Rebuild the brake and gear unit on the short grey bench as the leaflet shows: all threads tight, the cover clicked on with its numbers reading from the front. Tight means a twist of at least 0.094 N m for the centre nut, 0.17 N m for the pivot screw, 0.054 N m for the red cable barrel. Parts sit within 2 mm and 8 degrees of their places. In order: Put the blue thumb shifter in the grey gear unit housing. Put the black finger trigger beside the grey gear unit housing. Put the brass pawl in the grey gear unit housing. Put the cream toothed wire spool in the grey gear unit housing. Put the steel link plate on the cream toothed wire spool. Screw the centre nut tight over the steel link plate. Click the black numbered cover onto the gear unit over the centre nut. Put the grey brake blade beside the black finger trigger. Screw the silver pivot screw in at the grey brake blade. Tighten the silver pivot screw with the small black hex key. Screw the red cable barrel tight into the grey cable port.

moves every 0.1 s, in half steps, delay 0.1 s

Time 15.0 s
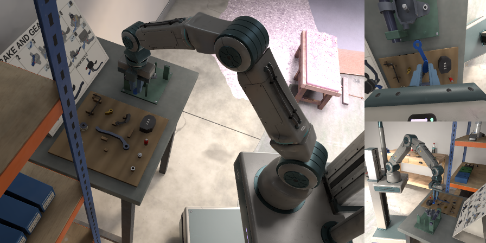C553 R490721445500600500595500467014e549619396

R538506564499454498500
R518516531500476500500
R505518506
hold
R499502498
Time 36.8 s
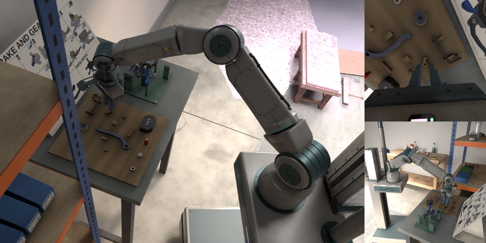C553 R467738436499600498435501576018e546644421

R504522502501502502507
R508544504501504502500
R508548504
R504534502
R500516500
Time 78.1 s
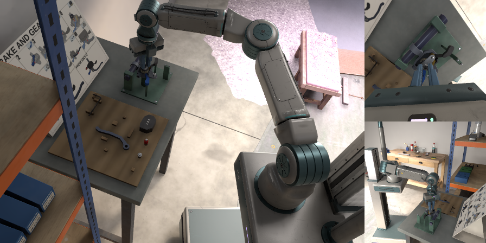C553 R495723475497600499587503549012e580660449

hold
R502502499
hold
hold
R501502502
hold
hold
R498502501
hold
R499504498
R499506498
hold
R500508500
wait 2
R500504503
R501502504
R498502504
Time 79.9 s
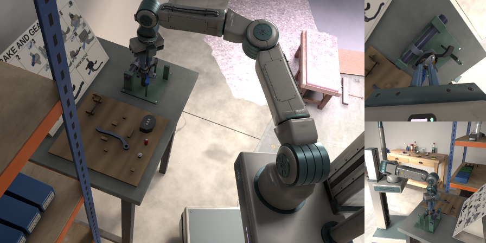C553 R495723475497600499587503549012e580660449

hold
R496502501
hold
R496502498
hold
R498502497
R500502497
R503502498
hold
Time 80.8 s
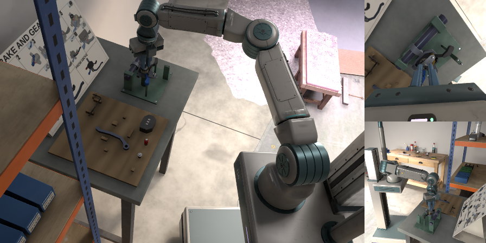C553 R495723475498600500587502549012e580659449

R502502499
R503502500
R502502503
R500502503
hold
R499502498
R499504498e501510504
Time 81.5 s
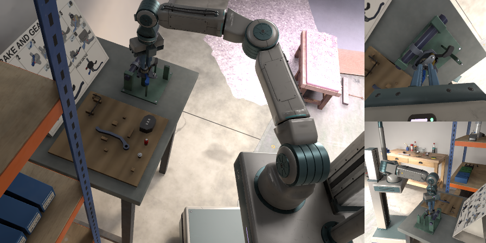C553 R495723475497600499587503549012e580659449

R499506498e501512504
Re500508503
R500508500
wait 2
R500496500
R500486500
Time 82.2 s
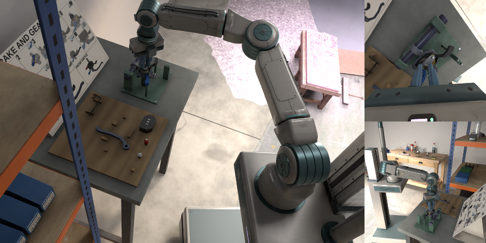C553 R495723475497600499587503549012e580660449

R500484500
hold
hold
R500492500
R500508500
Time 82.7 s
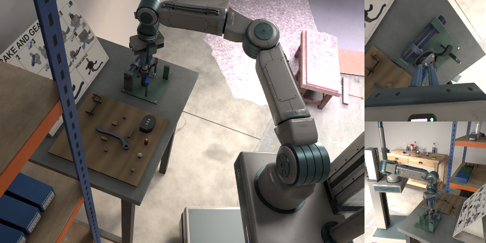C553 R496721475497600499587503549012e580659449

R500510500
R500510500
R500508500
R500508500
hold
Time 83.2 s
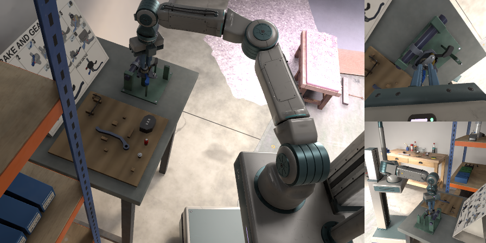C553 R495723475498600499587502549012e580660449

hold
hold
R500500503
hold
R498500501
hold
R497500500
hold
hold
R499500498
hold
R502500499
hold
hold
R501500502
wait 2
R498500501
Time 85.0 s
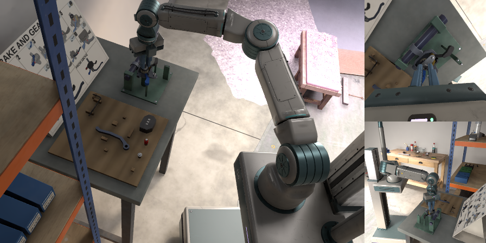C553 R495723475498600499587503549012e580660449

hold
R499504498
hold
R500506500
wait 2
R500504503
R501500504
R498500504
hold
R496500501
hold
R496500498
hold
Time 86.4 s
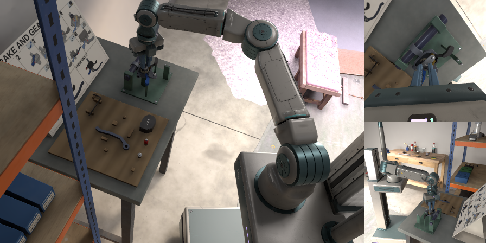C553 R495723475498600499587502549012e579660449

R498500497
R500500497
hold
R503500498
R502500499
R504500502
R502500503
R500500503
hold
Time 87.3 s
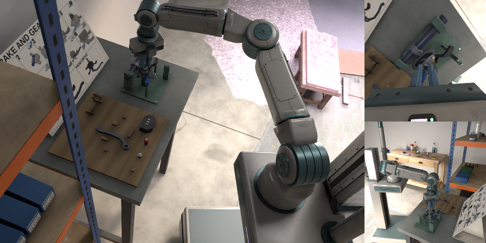C553 R495723475497600499587503549012e580660449

R497500500
R499504498
hold
R500506500
hold
hold
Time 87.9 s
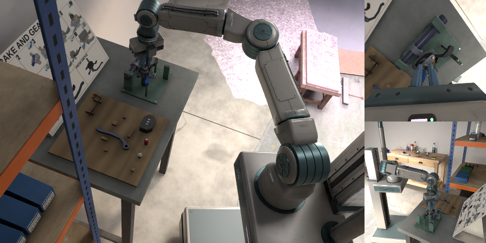C553 R495723475497600499587503549012e580660449

R500494500
R500484500
R500482500
hold
R500482500
hold
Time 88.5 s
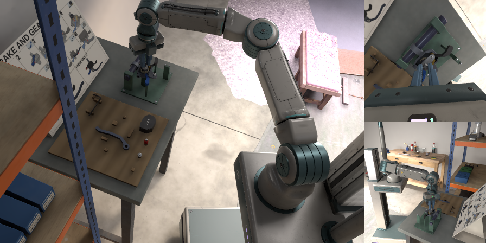C553 R495721475497600499587503549012e580659448

hold
hold
hold
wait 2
R502506499
R502510499
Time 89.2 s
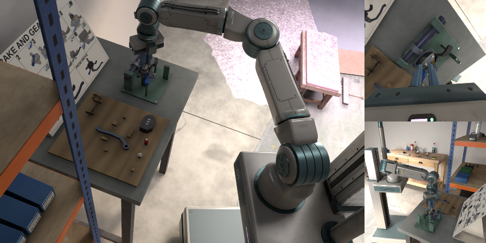C553 R495721475497600499587503549012e580658448

R500512500
R499508498e501512504
R499508498
R500508500
hold
